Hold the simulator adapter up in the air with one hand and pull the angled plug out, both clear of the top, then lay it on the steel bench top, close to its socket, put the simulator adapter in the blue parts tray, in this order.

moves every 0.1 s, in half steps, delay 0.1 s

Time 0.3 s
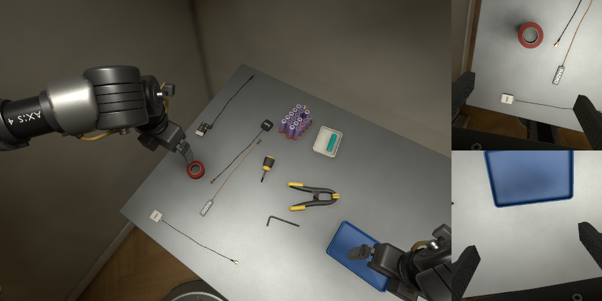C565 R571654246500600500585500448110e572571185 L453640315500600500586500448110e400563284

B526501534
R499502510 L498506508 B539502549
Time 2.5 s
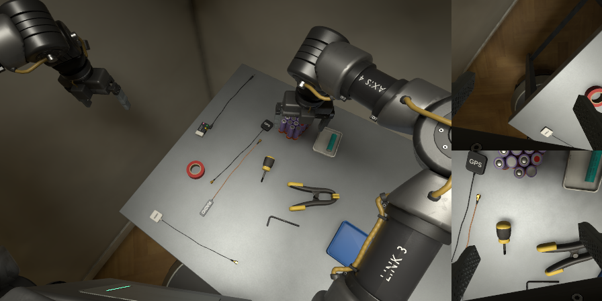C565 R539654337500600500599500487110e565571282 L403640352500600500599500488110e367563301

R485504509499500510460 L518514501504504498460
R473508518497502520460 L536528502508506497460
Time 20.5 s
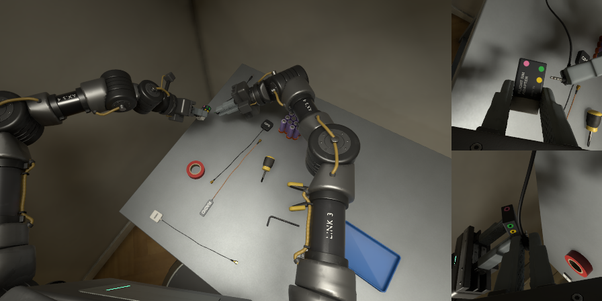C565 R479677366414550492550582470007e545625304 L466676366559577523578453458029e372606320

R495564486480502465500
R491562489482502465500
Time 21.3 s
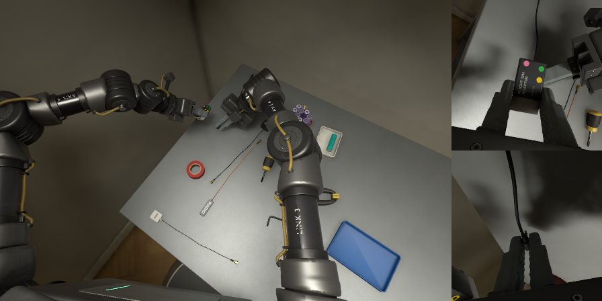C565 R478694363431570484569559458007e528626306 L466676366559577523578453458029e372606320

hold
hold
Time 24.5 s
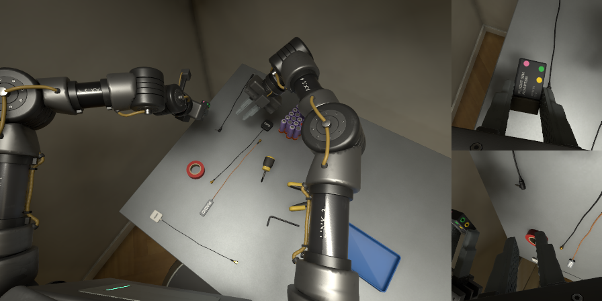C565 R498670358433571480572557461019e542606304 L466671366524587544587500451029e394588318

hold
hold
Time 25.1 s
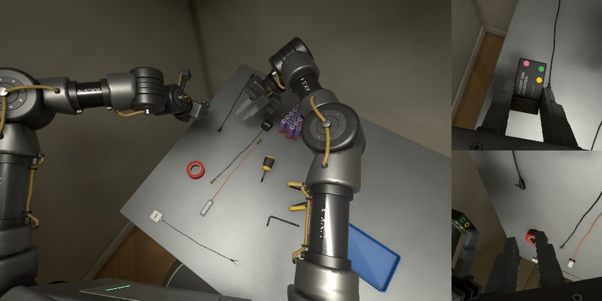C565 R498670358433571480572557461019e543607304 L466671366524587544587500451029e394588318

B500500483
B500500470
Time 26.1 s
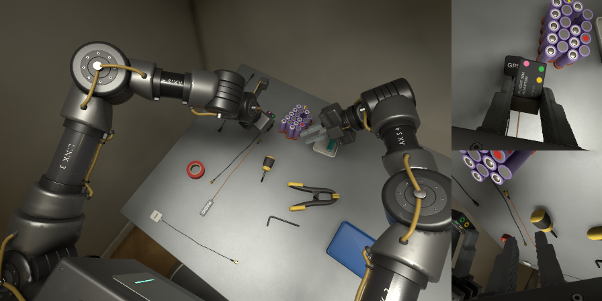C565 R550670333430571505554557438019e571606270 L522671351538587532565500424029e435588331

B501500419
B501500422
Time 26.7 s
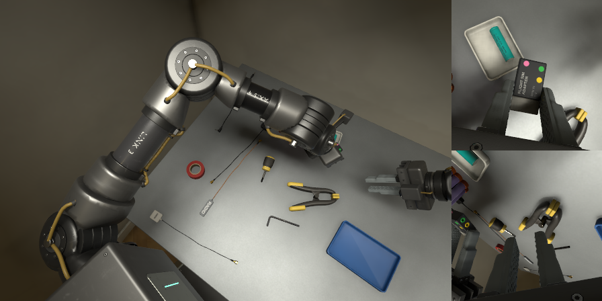C565 R587670296435571527531557424019e587606228 L566671322546587519538500407029e478588330

R496500502 L496498502 B501500465
B500500476
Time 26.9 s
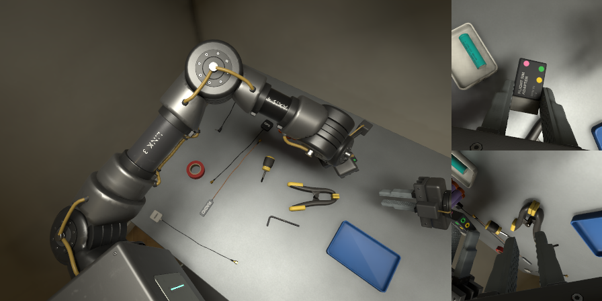C565 R593670286437571532525557422019e588607216 L575671313548587516531500405029e490588328

R496500504 B500500489
R498498504500498500500 L496500504
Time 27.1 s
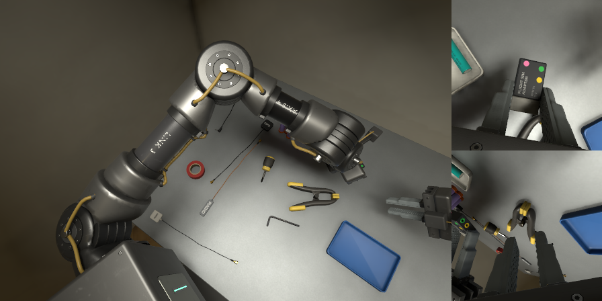C565 R595670283438571533524557421019e589607213 L577670311548587515529500404029e491588327

hold
hold
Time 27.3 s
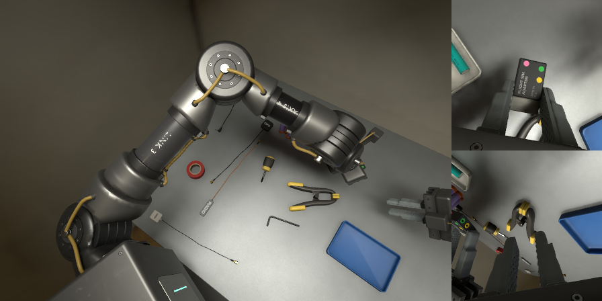C565 R595670283438571533524557422019e588607213 L576670311548587515529500404029e492588327

R500500500
hold
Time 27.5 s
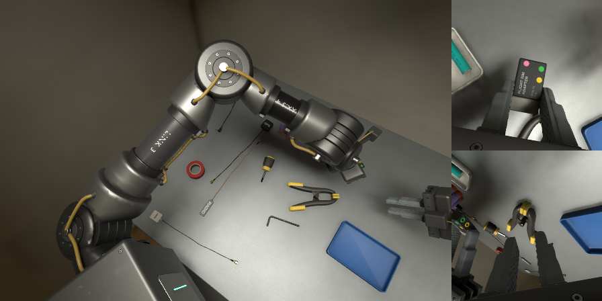C565 R595670284438571532525557422019e588607214 L576671312548587514529500404029e492588327

hold
hold
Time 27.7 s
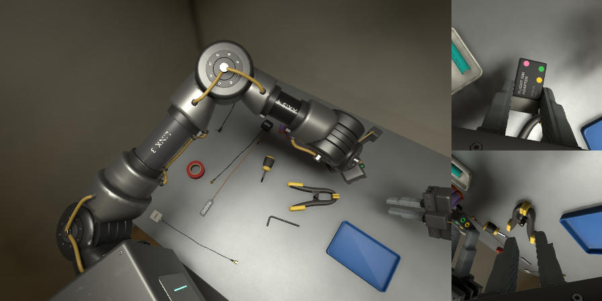C565 R595670284438571532524557422019e588607214 L576670312548587515529500404029e492588327

L501504488500502500500
L502508470500506500500
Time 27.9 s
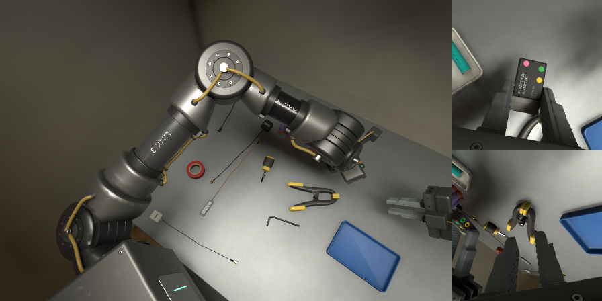C565 R594670284438571532525557422019e588607214 L576671311548587514529500404029e492588327

L504516440500510500500
L505520414500514500500
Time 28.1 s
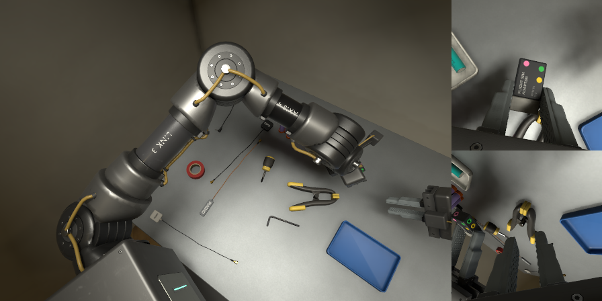C565 R595670284438571532525557422019e588607214 L577672307548587513526500403029e493589326

L507524394500518500500e539510460
L509524386500520500500e541506452
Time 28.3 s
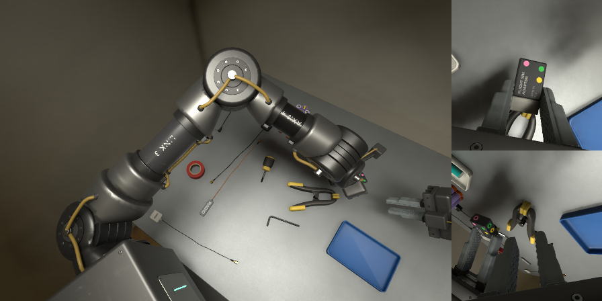C565 R595670284438571532525557422019e588607214 L577674297549587510520500402029e497590322

L509522386500520500500
L507520382500520500500
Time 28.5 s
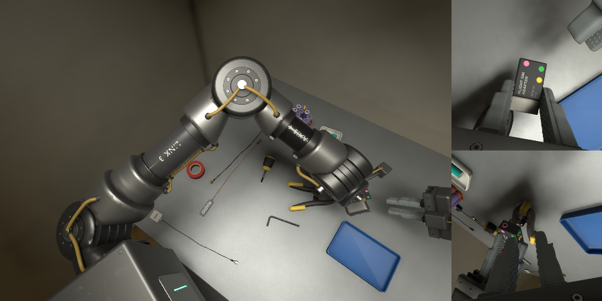C565 R595670284438571532524557422019e588607214 L578677286549587507514500401029e501590317

L507522386498520500500
L507528388498520500500e542518440
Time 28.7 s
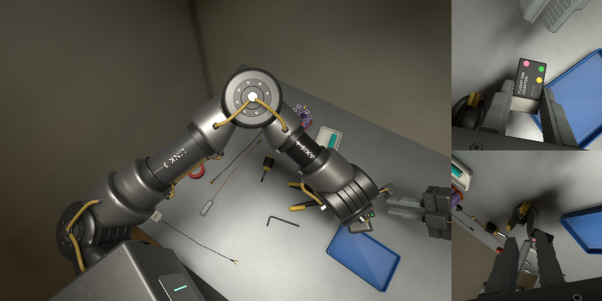C565 R595670284438571532525557422019e588607214 L579678277550587505509500400029e503591315

L506538398500518500500
L506548408500516500500
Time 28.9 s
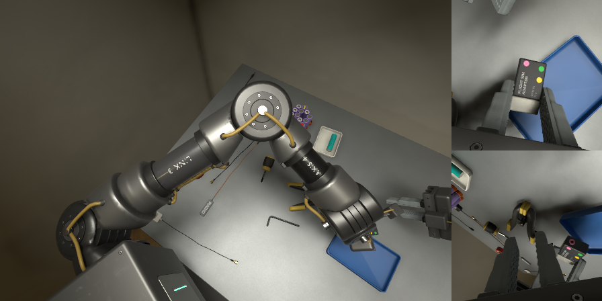C565 R595670284438571532525557422019e588607214 L580682265550587500501500400029e509594306

L504558432500512500500
L503558458
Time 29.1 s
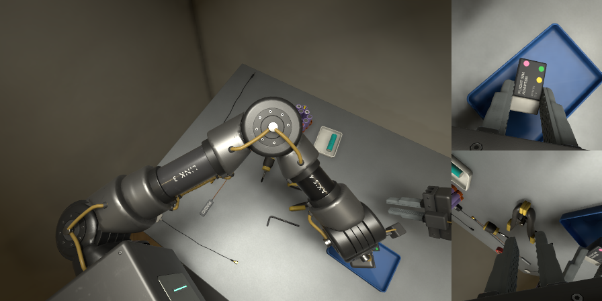C565 R595670284438571532525557422019e588607214 L580687257550587498496500400029e512598302

L501550480e512556495
L499540492e506550504
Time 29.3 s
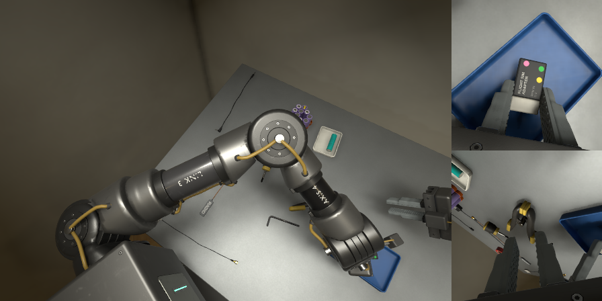C565 R595670284438571532524557422019e588607214 L580693255550587498495500400029e514604301

L498524500
L498512502
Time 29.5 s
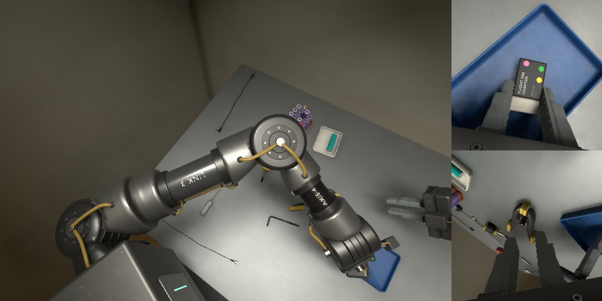C565 R595670284438571532525557422019e588607214 L580695254550587498495500400029e514606301

L500504500
L500502500
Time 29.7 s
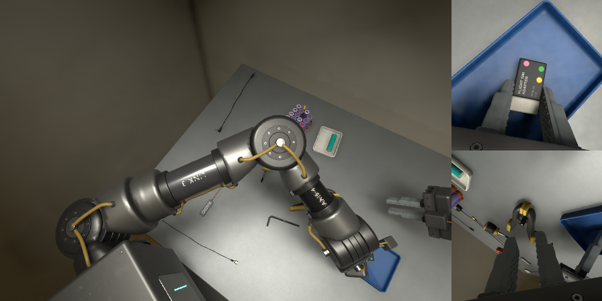C565 R595670284438571532524557422019e588607214 L580696255550587498496500400029e514608301

hold
hold
L500500500500502500518
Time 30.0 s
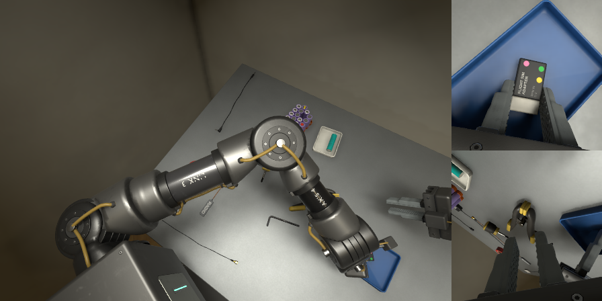C565 R595670284438571532524557422019e588607214 L580696254550587498496500400029e514608301

hold
hold
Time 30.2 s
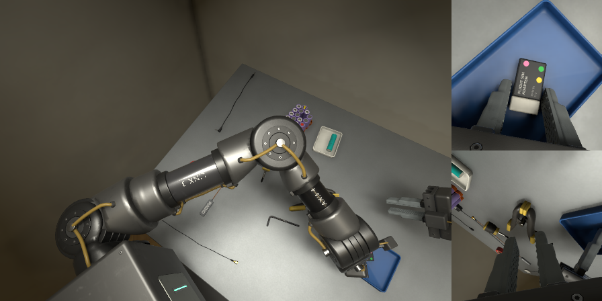C565 R595670284438571532524557422019e588607214 L580696255550587497495500400047e514608301

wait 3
L496494500
L492488501
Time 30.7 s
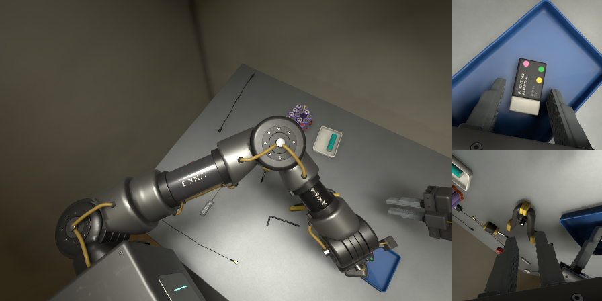C565 R595670284438571532524557422019e588607214 L580696254550587497495500400047e514608302

L488470501
L486450501
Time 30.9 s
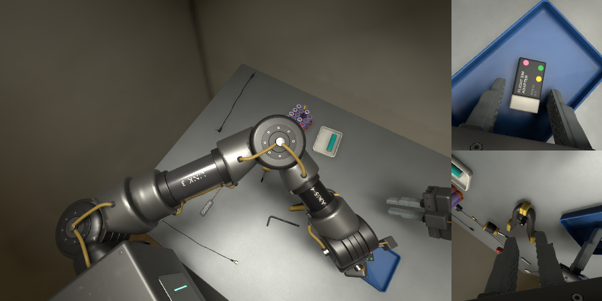C565 R595670284438571532524557422019e588607214 L579695255550587497495500400047e514606302

L486430499
L488416501e484436507
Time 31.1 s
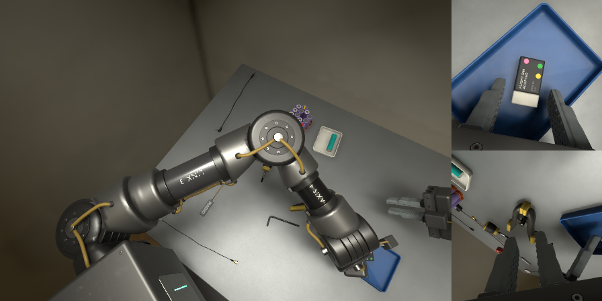C565 R595670284438571532524557422019e588607214 L578690255550587497495500400047e512602303

L492420500e486438499
L494438500
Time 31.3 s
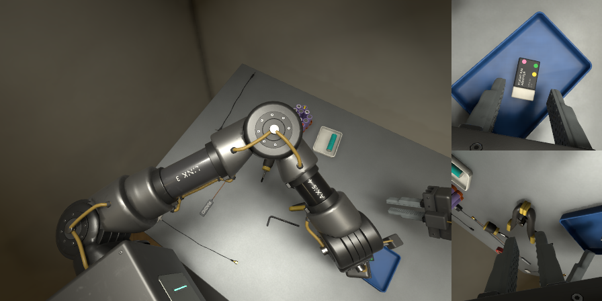C565 R595670284438571532524557422019e588607214 L577681255550587497495500400047e511595304

L498464500
L500484502
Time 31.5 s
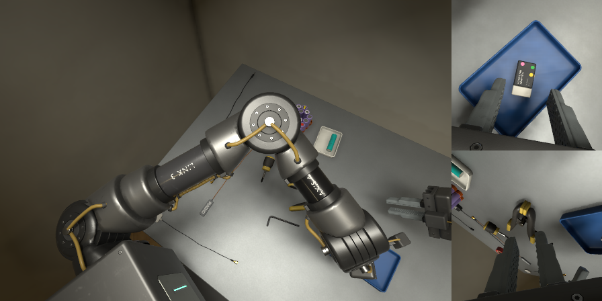C565 R594670284438571532525557422019e588607214 L576676255550587497495500400047e510592304

L500496500
hold
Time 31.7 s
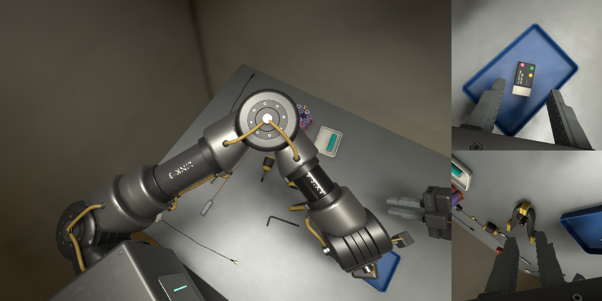C565 R595670284438571532524557422019e588607214 L576675255550587497495500400047e510592304

hold
hold
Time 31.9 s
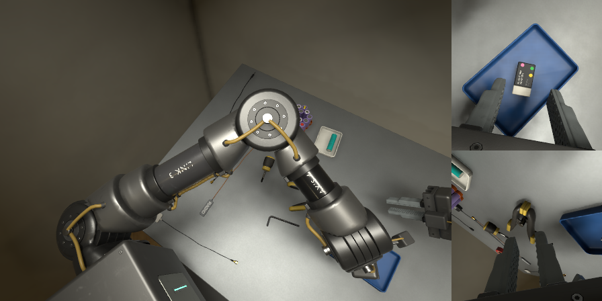C565 R595670284438571532524557422019e588607214 L576675255550587497495500400047e510592304

hold
hold
